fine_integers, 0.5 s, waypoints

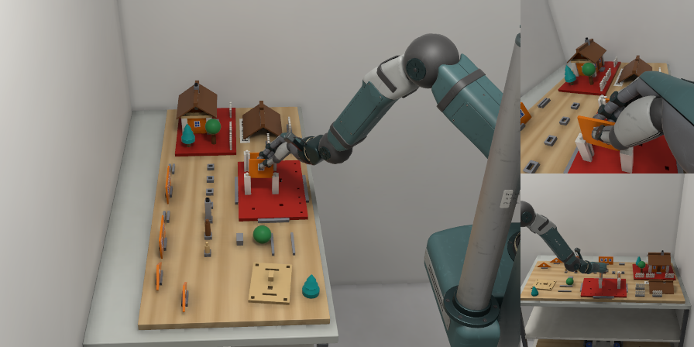R 563 491 121, 5 74 -67, 100 -4 2, 0, tips 15 38 124, 24 54 125, 6 53 126. Base. Camera -838 541 1118, 81 -2 -59, -3 -100 -1
56251,49116,12105,-17717,-17130,-8035,30,1533,3831,12442,2412,5384,12549,617,5338,12564,0,0,0

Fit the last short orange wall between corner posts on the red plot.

56267,49122,7268,-17723,-17136,-8007,0,1666,4460,12247,2288,5133,12460,588,5014,12427,0,0,0
